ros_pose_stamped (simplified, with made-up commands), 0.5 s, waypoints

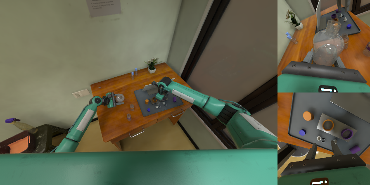R 581 -181 77, -2 0 -100, 78 -62 -2, 49. L 608 131 83, 44 -74 -50, -86 -20 -47, 60. Base. Head -1 52. Camera 131 -1 776, 62 -1 -79, -2 -100 0
right_pose: {position: {x: 0.5811, y: -0.1811, z: 0.0774}, orientation: {x: -0.901, y: -0.434, z: 0.010, w: 0.006}}
right_gripper: {position: 0.0494}
left_pose: {position: {x: 0.6082, y: 0.1314, z: 0.0825}, orientation: {x: 0.600, y: -0.624, z: 0.487, w: 0.113}}
left_gripper: {position: 0.0598}
base: {forward: 0.0000, left: 0.0000, turn_left: 0.000}
head: {pan: -0.019, tilt: 0.903}

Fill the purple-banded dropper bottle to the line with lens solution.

right_pose: {position: {x: 0.6302, y: -0.2888, z: 0.0764}, orientation: {x: -0.997, y: -0.080, z: 0.016, w: 0.002}}
left_pose: {position: {x: 0.5562, y: 0.1127, z: 0.0749}, orientation: {x: 0.530, y: -0.701, z: 0.477, w: -0.019}}
left_gripper: {position: 0.0554}
base: {forward: 0.0000, left: 0.0001, turn_left: 0.000}
head: {pan: -0.028, tilt: 0.892}
